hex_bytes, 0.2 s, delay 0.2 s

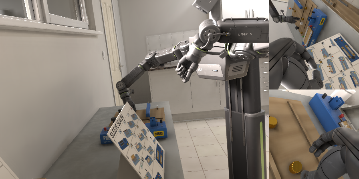R -74 462 1625, 0 100 0, 42 0 -91, 36, tips 13 16 104, 20 64 105, 5 64 105, -8 34 56, -18 33 50. L 161 167 920, -53 82 -22, 9 -21 -97, 0, tips 15 -31 91, 16 -48 92, 6 -37 62, -8 -34 56, -18 -33 50. Base. Camera 535, -2 18 98, 99 13 0

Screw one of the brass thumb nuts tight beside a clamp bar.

80B8098BC8008008008F3800800800800800800800800800800800800800800800800800800800800800FFF800800800800800800800800800800800800800800800800800800
